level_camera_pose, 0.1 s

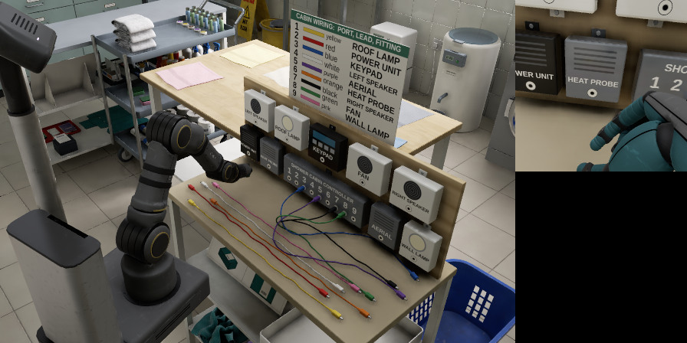R -75 960 1397, -25 77 58, 91 -1 41, 8, tips 12 25 104, 13 54 106, 6 37 62. Base. Camera 1054, 0 56 83, 100 1 0
R481740599475577558591499541008t500500500i500500500m500500500 B500500500

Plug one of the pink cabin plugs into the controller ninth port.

R468747608460577551579500562008
